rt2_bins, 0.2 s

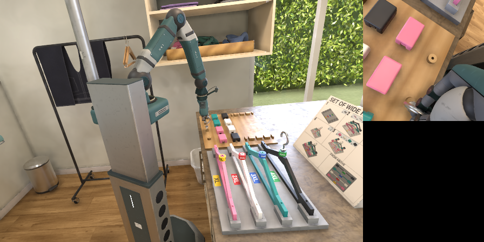R 417 -178 106, 58 15 -80, -77 -20 -60, 0, tips 15 39 124, 21 51 126, 4 51 125. Base. Camera -671 -659 603, 78 48 -39, 48 -87 -10

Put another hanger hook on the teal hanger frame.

0 128 128 139 128 128 128 255 128 129 128 128 127 128 128 128 128 128 128 128
